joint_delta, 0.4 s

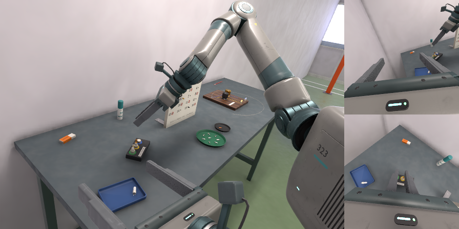R joints -24 131 22 135 69 -52 -88, 565 -359 150, 58 -11 -80, -19 -98 0, 22. L joints 39 15 -15 137 -132 79 3, 586 24 238, 64 -76 -14, -77 -63 -12, 128. Torso joints 604. Camera 567 323 527, -15 -88 -44, -98 9 15

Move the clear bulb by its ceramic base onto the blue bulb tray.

R409523544450612506439500 L500500501501501500500500
